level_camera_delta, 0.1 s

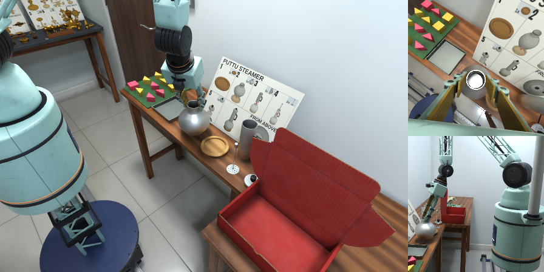R -39 576 820, 14 92 37, 93 1 -36, 58. Camera 744, 1 68 73, 100 -1 0

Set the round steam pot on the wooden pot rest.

R524484474501500499490
